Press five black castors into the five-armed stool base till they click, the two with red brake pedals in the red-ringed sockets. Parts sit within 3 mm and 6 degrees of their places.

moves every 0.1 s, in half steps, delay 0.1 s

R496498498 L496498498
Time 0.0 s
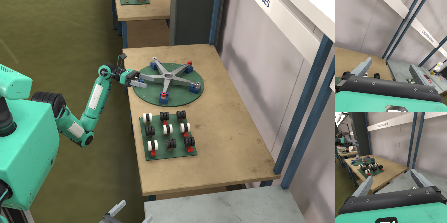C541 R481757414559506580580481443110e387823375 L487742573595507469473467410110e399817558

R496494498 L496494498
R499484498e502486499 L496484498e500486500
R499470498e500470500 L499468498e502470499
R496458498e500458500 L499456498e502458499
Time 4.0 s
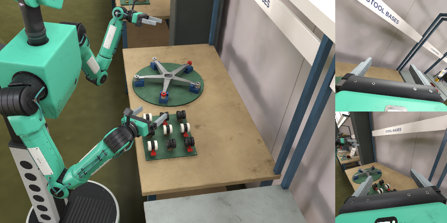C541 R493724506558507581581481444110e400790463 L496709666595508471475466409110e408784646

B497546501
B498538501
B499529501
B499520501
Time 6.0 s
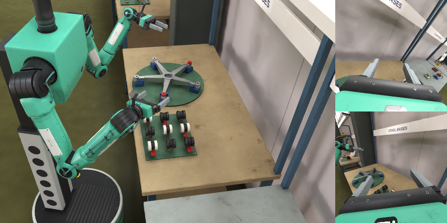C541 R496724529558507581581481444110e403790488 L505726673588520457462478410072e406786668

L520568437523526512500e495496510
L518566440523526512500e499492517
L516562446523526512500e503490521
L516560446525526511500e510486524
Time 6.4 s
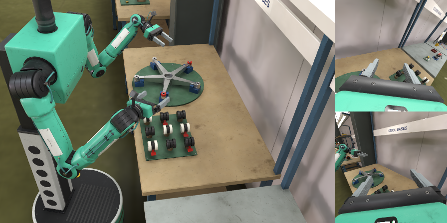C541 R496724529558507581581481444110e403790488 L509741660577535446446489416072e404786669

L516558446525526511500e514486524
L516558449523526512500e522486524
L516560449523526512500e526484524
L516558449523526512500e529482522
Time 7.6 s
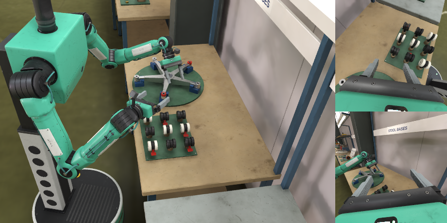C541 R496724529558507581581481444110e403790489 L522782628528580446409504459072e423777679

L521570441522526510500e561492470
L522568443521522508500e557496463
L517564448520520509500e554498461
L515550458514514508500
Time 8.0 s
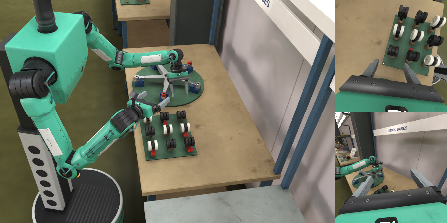C541 R496724529558507581581481444110e403790489 L526797616512589456403502477072e436775673

L510534471509510504500
L506520483
L501510490502502499500
L499504494
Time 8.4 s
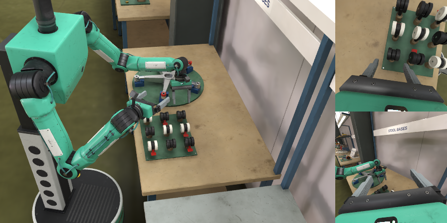C541 R496724529558507581581481444110e403790488 L529804610507592461401500484072e442775668

L499500498500500500500
hold
L497496499
hold
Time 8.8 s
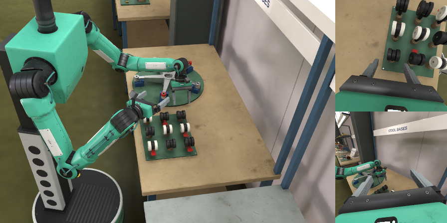C541 R496724529558507581581481444110e403790488 L529805610507592461401500484072e442775667

hold
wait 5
L496496498
hold
L497498499
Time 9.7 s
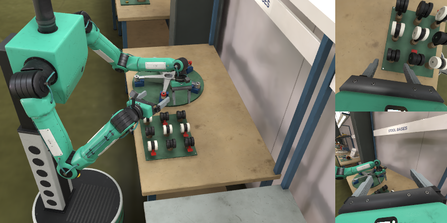C541 R496724529558507581581481444110e403790488 L529804610507592461401500484072e442775667

hold
L497500499
L497512490
L495526480
L495546468
L496560465e497516467
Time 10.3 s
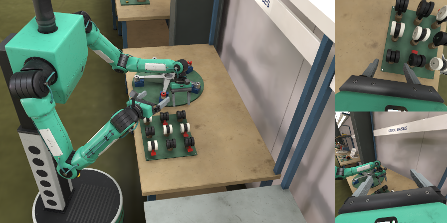C541 R496724529558507581581481444110e403790488 L528807608507592461401500484072e442776666

L496560470500502500500e495516468
L498552480e497510476
L498540489
L499526494
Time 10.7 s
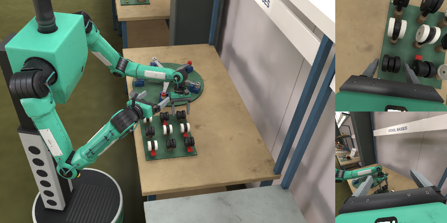C541 R496724529558507581581481444110e403790488 L528820602506592461401500485072e440779661

L498516497
L498508497
L499504498
hold
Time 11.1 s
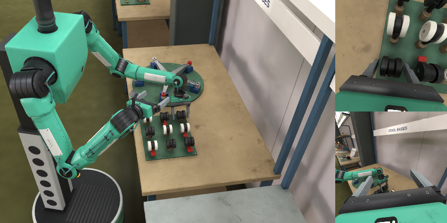C541 R496724529558507581581481444110e403790489 L528824601506592461401500485072e440779660

hold
L497498499500500500460
L497498499500500500460
L497498499500500500460
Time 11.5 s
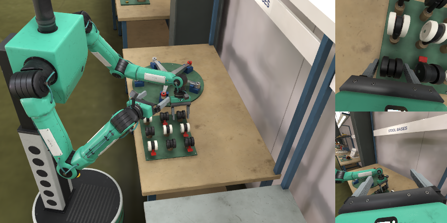C541 R496724529558507581581481444110e403790489 L528825601506592461401500485071e440779660

hold
hold
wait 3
L497480499
L499460498
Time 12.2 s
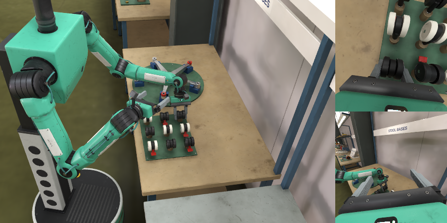C541 R496724529558507581581481444110e403790489 L528825601506592461401500485046e440779660

L499436498500494500500e513494502
L498420501500490500500e511494503
L494408517502480499500e503494512
L489408539500472500500e491494524
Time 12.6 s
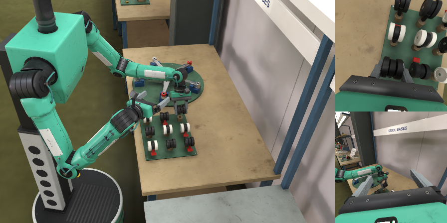C541 R496724529558507581581481444110e403790489 L528813601508592461402500481046e441778661

L482432567499466498500e472498538
L479464585499466498500e457500545
L477484593499464498500e445502545
L476494589499464498500e444502538
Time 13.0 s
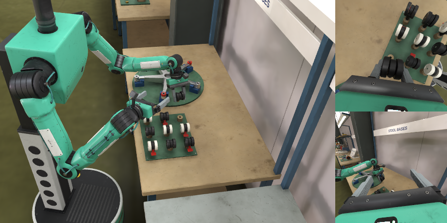C541 R496724529558506581581481444110e403790488 L526799614518592464409501459046e435778669

L477498586499464498500e445504533
L478500583500464500500e446502527
L478500581502464499500e448502522
L478498581501464497500e450502518
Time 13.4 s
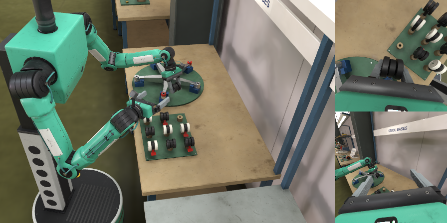C541 R496724529558507581581481444110e403790488 L521799632527591469423501436046e423779676

L478498581499464498500e454502516
L479496578499464498500e456502512
L479498578500462500500e458502509
L478498576502464499500e461502505
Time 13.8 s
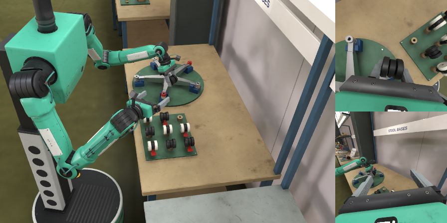C541 R496724529558507581581481444110e403790489 L517798650536591477443501418046e412779680

L478498576501464497500e464502503
L478498576499464498500e466504502
L477498579499464498500e469504500
L477496579502464499500e473502498
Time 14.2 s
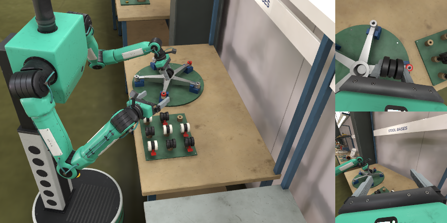C541 R496724529558507581581481444110e403790488 L513799667541590487467501406046e403780681

L477496582502462499500e476502498
L475498583500464500500e477502497
L474498588499464498500
L472498589499464498500
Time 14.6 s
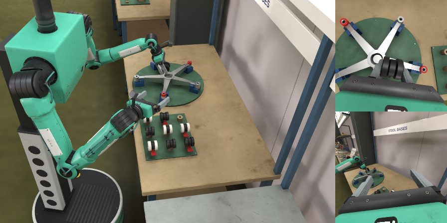C541 R496724529558507581581481444110e403790488 L509798684544590498493501400046e397780680

L470498595501464497500
L470500597502464499500e491500501
L470500595500468500500e496500500
L475502583500474500500
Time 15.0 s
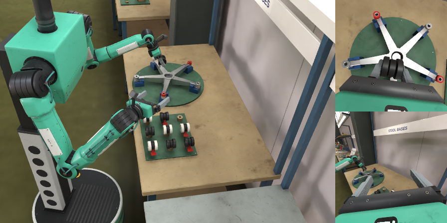C541 R496724529558507581581481444110e403790489 L503799705544589510520501402046e393780681

L481502565502480499500
L484500547502486499500
L489498528500492500500
L492498514500496500500
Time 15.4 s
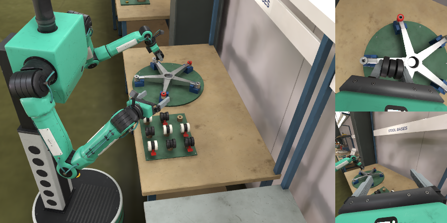C541 R496724529558507581581481444110e403790488 L499800720542589516535500406046e393779682

L496498505
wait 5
L498496497
hold
hold
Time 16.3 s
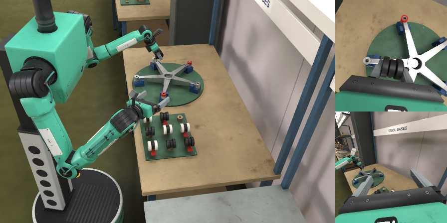C541 R496724529558507581581481444110e403790488 L498800722542589517536500407046e393778682

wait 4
L494498517
L489498539499500498500
L485498565e504488519
L483500580499500498500
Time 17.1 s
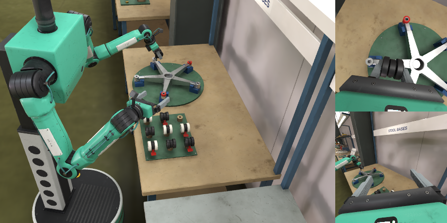C541 R496724529558507581581481444110e403790488 L498800726542589516536500407046e392777684

L485504576499500498500
L486510562499498498500
L490516538
L493520516500500500500
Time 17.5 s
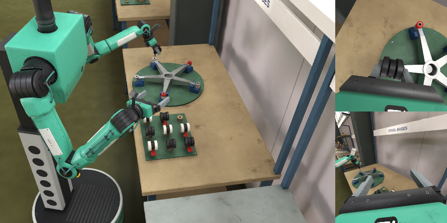C541 R496724529558507581581481444110e403790488 L495802742543589515537498407046e393774689

L496518505
L497518499
L499518498
L499518498e505508490
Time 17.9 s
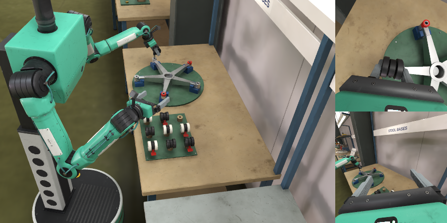C541 R496724529558507581581481444110e403790488 L495807744543589515537498407046e393774689

hold
hold
hold
hold
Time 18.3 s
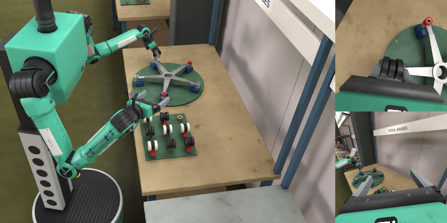C541 R496724529558507581581481444110e403790488 L495809744543589515537498407046e394775687

L496506498
L497514499
L499518498
L499516498
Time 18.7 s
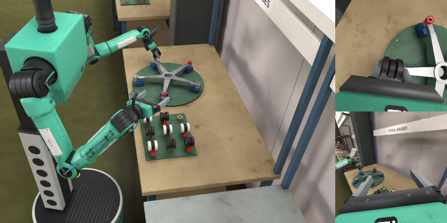C541 R496724529558507581581481444110e403790488 L495812744543589515537498407046e394775687

L498518497
L496524498
L496532498
L496538498
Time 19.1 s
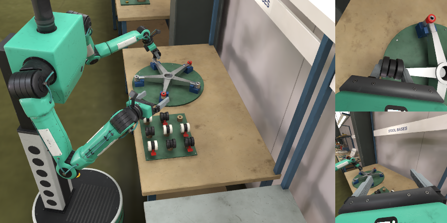C541 R495724528558506581581481444110e403790489 L495813744543589516536499407046e394775687

L498538497
hold
hold
L495518496
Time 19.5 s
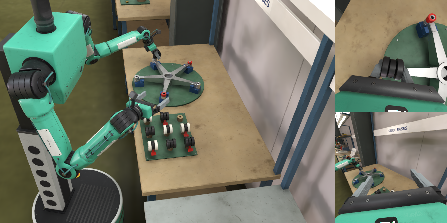C541 R495724528558506581581481444110e403790489 L495813745543589516536500407046e394775687

L495504496
L498496497
L498492497e504502495
hold
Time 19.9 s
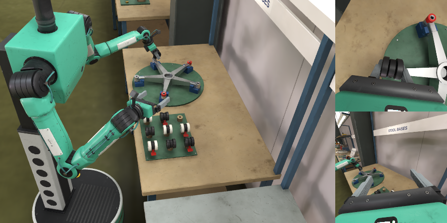C541 R496724529558507581581481444110e403790489 L495813745543589516536500407045e393775687

hold
L498490497
hold
L496496498500500500500
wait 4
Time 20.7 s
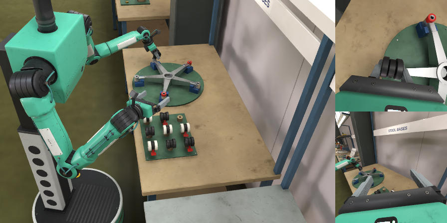C541 R496724529558507581581481444110e403790488 L495813745543589516536500407045e393776686

hold
hold
hold
L497496499500500500527
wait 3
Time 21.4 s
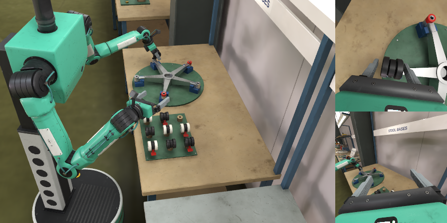C541 R496724529558507581581481444110e403790488 L495813745543589516536500407072e394775687

hold
L498482497497500499500
L498456497
L497432488
L499416471500504500500e499490514
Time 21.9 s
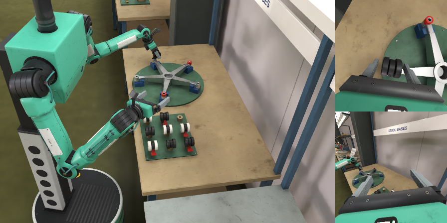C541 R496724529558507581581481444110e403790488 L495809745543589515536499407072e393775688

L503428442500514500500e496496505
L508458412500524500500e490504495
L510486392501530502500e485510486
L509496383501534502500e485510486
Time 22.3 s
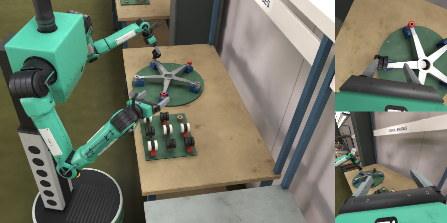C541 R496724529558507581581481444110e403790488 L496796733544589512528499404072e392774689

L509500387501536502500e488506488
L506502394501538502500e493504492
L505502396501538502500e495502496
L505504404501536502500e499502498
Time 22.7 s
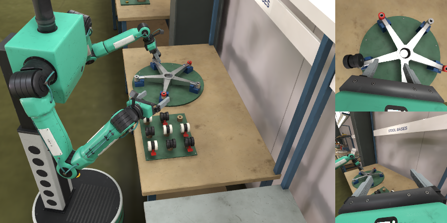C541 R496724529558507581581481444110e403790488 L498796709544590501502501400072e389775686

L506504405501538502500e503500501
L505506408501538502500e505500501
L505506408500538500500e510500501
L505506411500536500500e513500502
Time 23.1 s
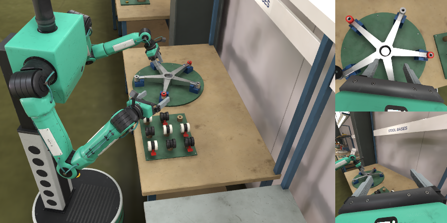C541 R496724529558507581581481444110e403790488 L499797690542590491475502403072e389775686

L503506412501536502500e518498503
L503506412501536502500e524498504
L503504412501538502500e527500502
L503506412501538502500e531502500
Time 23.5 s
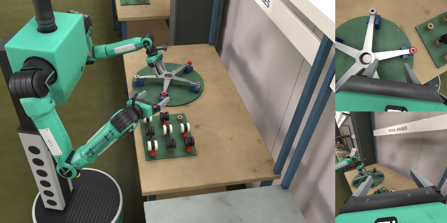C541 R496724529558507581581481444110e403790489 L500799671537591481450502413072e392775687

L503506412501536502500e535502500
L502506410501536502500e538502498
L504504409501536502500e544504492
L503506407501538502500e548506487
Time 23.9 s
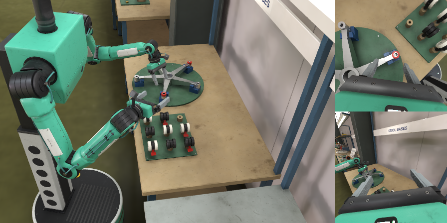C541 R496724529558507581581481444110e403790488 L501801652529592473429502430072e399776687

L503508405501536502500e551508484
L502508403501536502500e554510477
L503508400501536502500e559512469
L504510395501536502500e561514461
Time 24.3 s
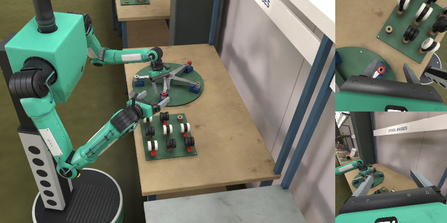C541 R496724529558507581581481444110e403790489 L502803632520592467412502452072e409777683

L504512395501534502500e558514456
L503516405501528502500e549512454
L502518422498522501500e538512458
L500516446498514501500
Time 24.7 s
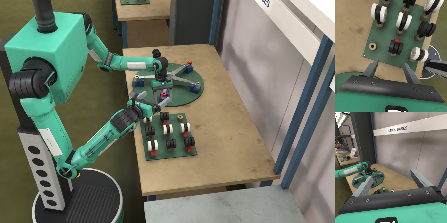C541 R496724529558507581581481444110e403790489 L504806611510593465403501475072e421780674

L498510466500508500500
L499504479500506500500
L498502489
hold
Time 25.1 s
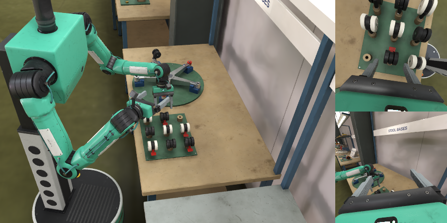C541 R496724529558507581581481444110e403790489 L504809602506593464401500483072e425781670

hold
hold
hold
hold
L498498501
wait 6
L500516493
